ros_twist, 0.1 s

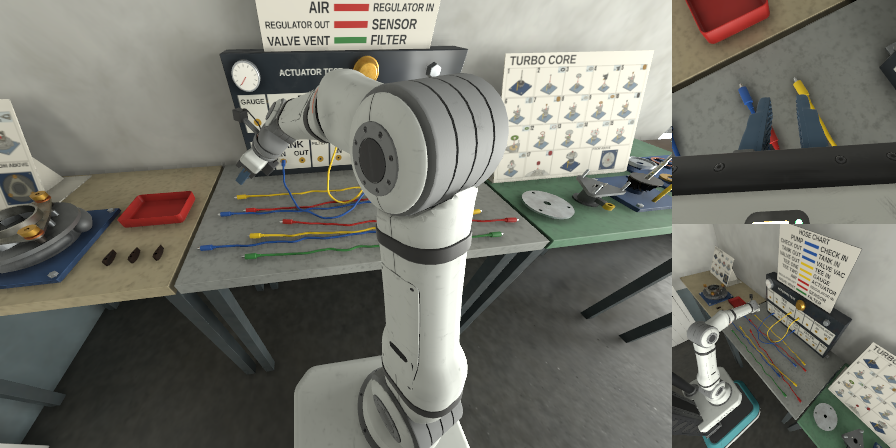R 575 316 945, 28 63 -72, 91 -41 0, 23. Base. Camera 5 139 1278, 72 -10 -69, -14 -99 0

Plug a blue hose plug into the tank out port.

twist: {linear: {x: -0.047, y: 0.074, z: -0.037}, angular: {x: 0.00, y: 0.07, z: 0.70}}
gripper: {position: 0.023}
cmd_vel: {linear: {x: 0.000, y: 0.000}, angular: {z: 0.00}}
